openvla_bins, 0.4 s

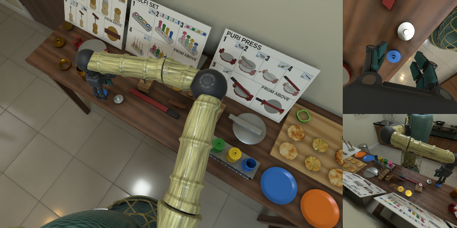R -320 -116 1084, 1 39 92, -22 90 -38, 70. Base. Camera 1043, -1 -38 -93

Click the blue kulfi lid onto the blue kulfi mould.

105 124 148 128 128 128 160 128 128 128
